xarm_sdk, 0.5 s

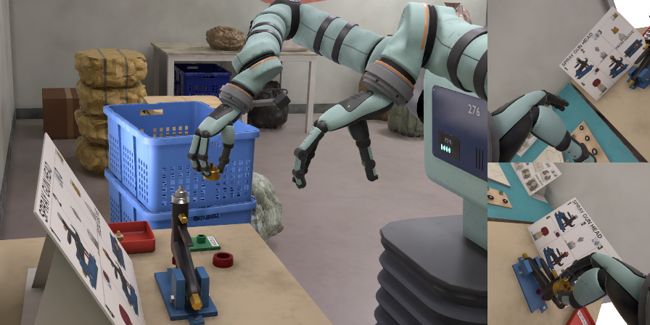R 489 -160 1019, 0 0 -100, 94 34 0, 18, tips 13 26 104, 20 56 105, 5 56 105. L 418 201 1111, 0 0 -100, -100 0 0, 81, tips 13 10 103, 18 -89 104, 3 -90 105. Base. Camera 762 948 1350, -27 -92 -27, -96 27 4
right.set_servo_cartesian([489.1, -159.9, 1018.9, 180.0, -0.1, 110.1])
right.set_gripper_position(185)
right.move_thumb(12.8, 25.6, 104.2)
right.move_index(20.3, 55.5, 105.5)
right.move_middle(5.0, 56.0, 104.8)
left.set_servo_cartesian([418.2, 200.7, 1110.7, 179.9, -0.1, -89.9])
left.set_gripper_position(850)
left.move_thumb(12.7, 10.3, 103.3)
left.move_index(17.8, -89.0, 104.3)
left.move_middle(3.4, -89.5, 105.3)
base.move(0.0, 0.0, 0.0)

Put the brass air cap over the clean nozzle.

right.set_servo_cartesian([547.2, -158.2, 1007.2, 180.2, 0.0, 105.8])
right.set_gripper_position(28)
right.move_thumb(13.8, 37.4, 100.5)
right.move_index(19.7, 50.4, 103.9)
right.move_middle(4.9, 50.3, 103.0)
left.set_servo_cartesian([419.3, 200.6, 1110.9, 180.0, -0.1, -89.9])
base.move(-0.1, 0.0, 0.0)
